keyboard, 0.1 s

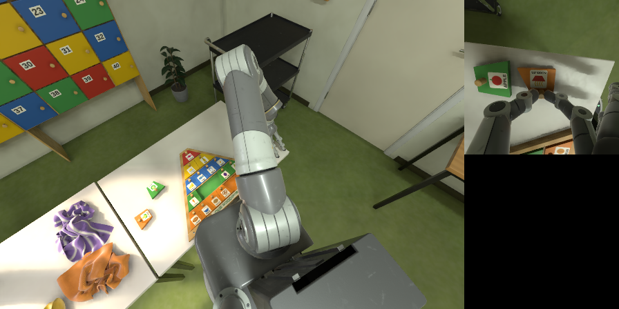R 173 909 652, 0 100 0, 74 0 -67, 8, tips 0 -17 175, 30 123 159, 0 14 177, -30 122 159. Base. Camera 946, 0 85 53, 100 0 0

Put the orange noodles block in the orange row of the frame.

> d1 r6 x8 index 0 -2 2 ring 0 -3 1
